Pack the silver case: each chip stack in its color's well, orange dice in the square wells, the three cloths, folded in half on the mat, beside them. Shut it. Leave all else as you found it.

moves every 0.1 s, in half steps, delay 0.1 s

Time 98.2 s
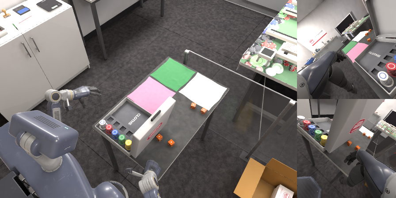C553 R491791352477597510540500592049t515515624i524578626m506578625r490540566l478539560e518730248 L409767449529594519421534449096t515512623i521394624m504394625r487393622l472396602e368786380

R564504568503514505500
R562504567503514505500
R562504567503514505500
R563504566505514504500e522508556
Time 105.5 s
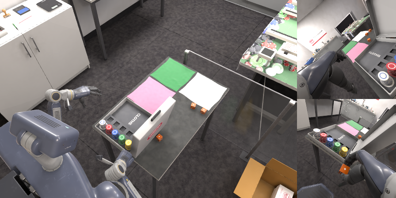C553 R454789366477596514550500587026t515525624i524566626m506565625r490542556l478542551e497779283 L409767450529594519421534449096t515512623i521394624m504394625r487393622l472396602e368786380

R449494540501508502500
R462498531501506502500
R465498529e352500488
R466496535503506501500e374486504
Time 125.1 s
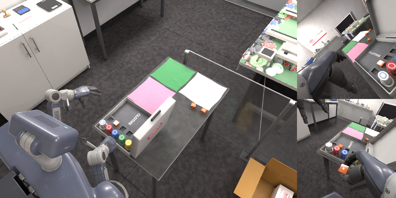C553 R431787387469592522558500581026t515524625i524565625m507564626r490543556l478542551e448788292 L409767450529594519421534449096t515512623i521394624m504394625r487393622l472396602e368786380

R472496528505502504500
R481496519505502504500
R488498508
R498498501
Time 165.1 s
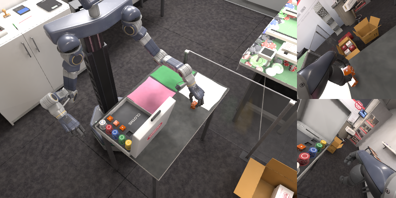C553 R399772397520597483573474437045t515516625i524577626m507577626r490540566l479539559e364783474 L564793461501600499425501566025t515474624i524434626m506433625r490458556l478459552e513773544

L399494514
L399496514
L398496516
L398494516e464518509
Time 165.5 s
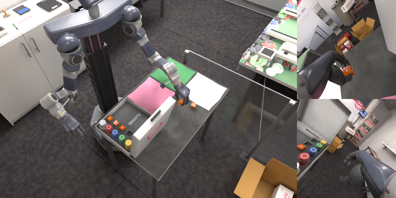C553 R399772397519597483573474437045t515516625i524577626m507577626r490540566l479539559e364783473 L542792463501600499425501566025t515474624i524434626m506433625r490458556l478459552e503780547

L399494514e470514507
L400496502
L403496487
L410494465502498499500
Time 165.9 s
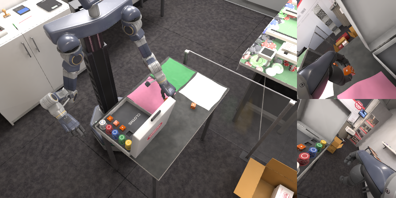C553 R399772397520597483573474437045t515516625i524577626m507577626r490540566l479539559e364783473 L520791465501600499425501566025t515474624i524434626m506433625r490458556l478459552e495783548

L417494448
L423494438500498500500
L429494436500496500500
L428494434e506466420
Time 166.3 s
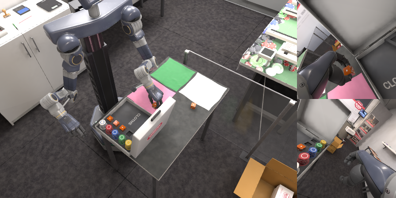C553 R399772397519597483573474437045t515516625i524577626m507577626r490540566l479539559e364783473 L501790454501600500424501565025t515474624i524434626m506433625r490458556l478459552e497780536

L428494434498498501500
L430494435500496500500
L430494435
L429494433497498499500
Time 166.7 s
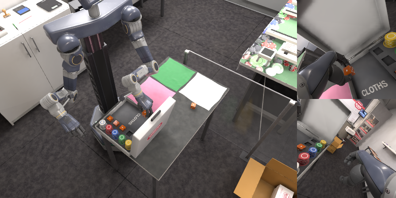C553 R399772397519597483573474437045t515516625i524577626m507577626r490540566l479539559e364783474 L485789438502600501422501563025t515474624i524434626m506433625r490458556l478459552e496772518

L428496434497498499500
L431504436500498500500
L436516441500498500500e453460448
L456536458497498499500e465478471
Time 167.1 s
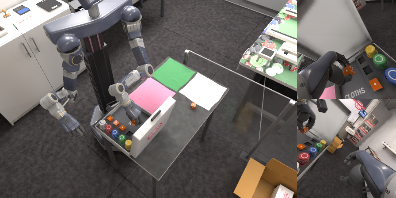C553 R399772397520597483573474437045t515516625i524577626m507577626r490540566l479539559e364783474 L469789423502600501421501561025t515474624i524434626m506433625r490458556l478459552e486763503

L477552478e478498493
L491550491498500501500
L495536498
L498518501
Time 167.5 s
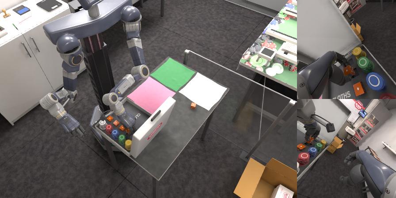C553 R399772397520597483573474437045t515516625i524577626m507577626r490540566l479539559e364783473 L462799416503600501420502560025t515474624i524434626m506433625r490458556l478459552e480761499

hold
hold
L502498504
hold
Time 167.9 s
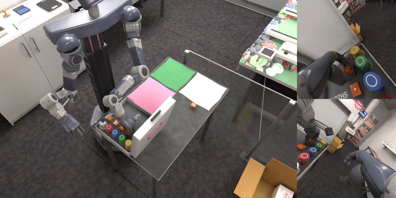C553 R399772397520597483573474437045t515516625i524577626m507577626r490540566l479539559e364783473 L462801415502600500420502560025t515474624i524434626m506433625r490458556l478459552e479761499

hold
L502498504
hold
L502498504
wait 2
L499500503
L499502503
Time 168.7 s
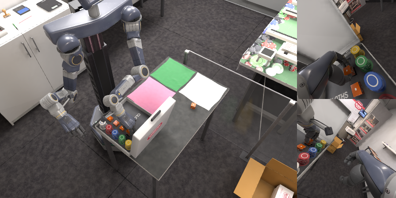C553 R399772397520597483573474437045t515516625i524577626m507577626r490540566l479539559e364783473 L462801416503600500420502560025t515474624i524434626m506433625r490458556l478459552e480762499

L499504503
L499504503
L499504503
L499506503
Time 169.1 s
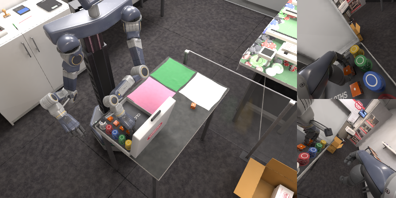C553 R399772397520597483573474437045t515516625i524577626m507577626r490540566l479539559e364783473 L462802416503600501420502560025t515474624i524434626m506433625r490458556l478459552e479762499

L501506502t503485496i498509497m500507497r500499499l500500499
L501506502
L499506503
L499506503
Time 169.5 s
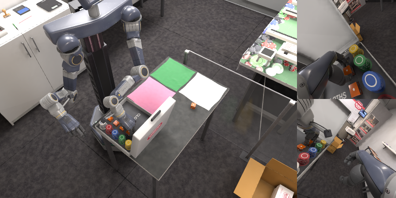C553 R399772397520597483573474437045t515516625i524577626m507577626r490540566l479539559e364783473 L462804415503600500420502560025t516474624i524434625m507434624r490457555l478459551e479762500

L500506504
hold
hold
hold
L500502504498500501500t500485497i499509498
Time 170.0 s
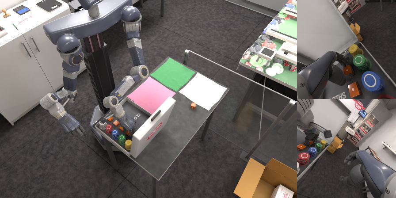C553 R399772397520597483573474437045t515516625i524577626m507577626r490540566l479539559e364783473 L462804415503600500420502561025t516474624i524434625m507434624r490457555l478459551e479762500

L500500504496502502500
L500498504495502503500
L503498505492502506500
L502500504490504507500
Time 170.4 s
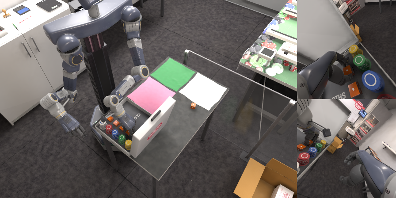C553 R399772397520597483573474437045t515516625i524577626m507577626r490540566l479539559e364783473 L462804415501600497421502561025t515474625i524434626m507434624r490457555l478459551e480763501

L500500504492504506500
L502500504494502505500
L501500502495502503500
L499500503495502503500
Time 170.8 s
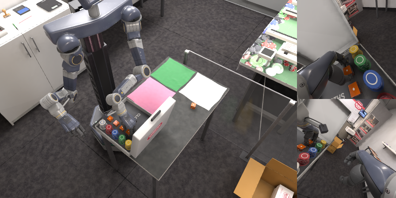C553 R399772397520597483573474437045t515516625i524577626m507577626r490540566l479539559e364783473 L462804415496600492422502563025t515474625i524434626m507434624r490457555l478459551e482766504

hold
L501498502t501484496m499505499
hold
hold
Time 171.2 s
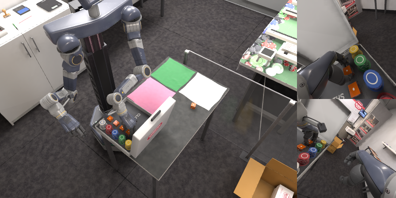C553 R399772397520597483573474437045t515516625i524577626m507577626r490540566l479539559e364783473 L462804415495599490423503564025t514474625i524434626m506433625r490457555l478459551e483767505

L499498503
hold
L499500503500498500500
L500502504
L502504504500498500500
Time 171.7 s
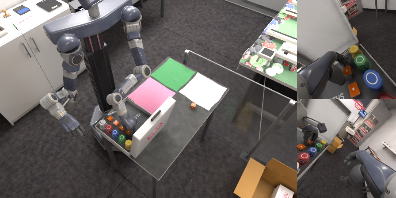C553 R399772397520597483573474437045t515516625i524577626m507577626r490540566l479539559e364783473 L462804415496599490422503563025t514474625i524434626m506433625r490457555l478459551e483767505

L501506502
L501506502
L499504503
hold
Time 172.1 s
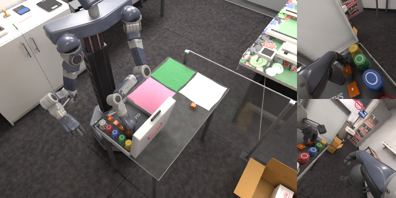C553 R399772397520597483573474437045t515516625i524577626m507577626r490540566l479539559e364783473 L462806416496599490422503562025t514474625i524434626m506433625r490457555l478459551e482767505

hold
hold
L501502502
hold
hold
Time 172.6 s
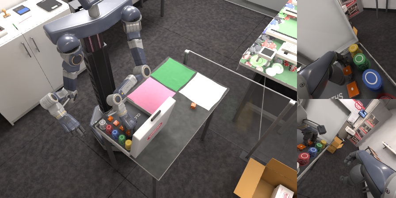C553 R399772397520597483573474437045t515516625i524577626m507577626r490540566l479539559e364783473 L462806415496599490422503562025t514474625i524434626m506433625r490457555l478459551e482767505

L500502504t502488497i499507498m500505498
Lt500496499i500502499m500502499
Lt500501500i500499500m500499500
Lt500502500i500498500m500498500
L501500502t500503500i500497500m500497500
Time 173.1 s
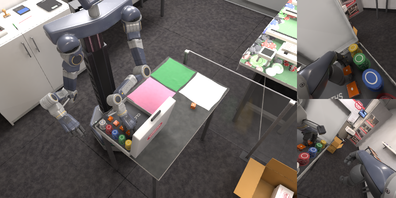C553 R399772397520597483573474437045t515516625i524577626m507577626r490540566l479539559e364783473 L462806416496599490422503562028t514475625i524433626m506432625r490457555l478459551e482768506

Lt500504500i500496500m500496500
Lt500506500i500493500m500494500r500502504l501501504
Lt501504500i500495500m500496500r500501503l501501503
Lr500502507l501502506
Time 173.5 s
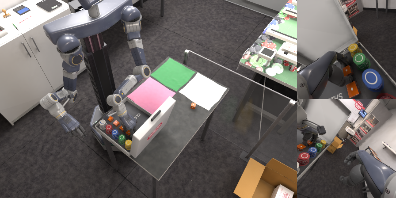C553 R399772397520597483573474437045t515516625i524577626m507577626r490540566l479539559e364783473 L462806416496599491422503562039t514480625i524427626m506427625r490458557l478459553e482768506

Lr500501504l500501503
Ll500500503
Lr500500502l500500502
Lt500499500r500500502l501501502
Lr500500502l501500502
